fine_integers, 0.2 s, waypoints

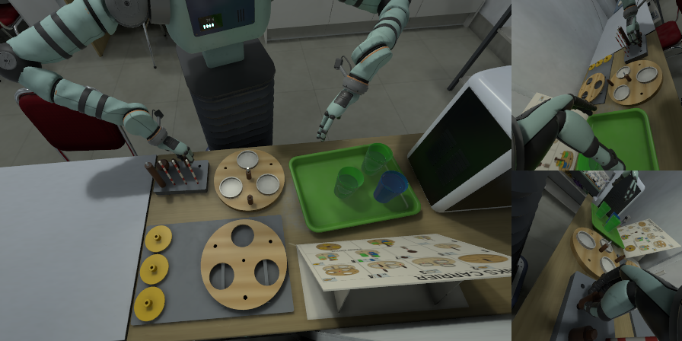R 288 -243 66, 0 0 -100, 66 75 0, 11, tips 13 28 104, 20 52 105, 5 52 105. L 433 197 204, 0 0 -100, -49 87 0, 81, tips 13 10 103, 18 -89 104, 3 -89 105. Base. Camera 829 -149 756, -51 14 -85, 33 94 -4
28818,-24303,6601,-11156,-29347,51,1079,1305,2845,10411,1974,5172,10522,510,5195,10492,43261,19684,20357,8014,-30352,-61,8060,1271,1031,10332,1779,-8901,10427,344,-8949,10526,0,0,0

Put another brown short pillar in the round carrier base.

29414,-22479,8042,-11260,-29293,-67,0,1362,3777,10116,1882,4634,10341,544,4603,10319,43255,19767,20348,8216,-30225,-69,8060,1269,1025,10334,1785,-8896,10429,346,-8945,10527,4,-77,9
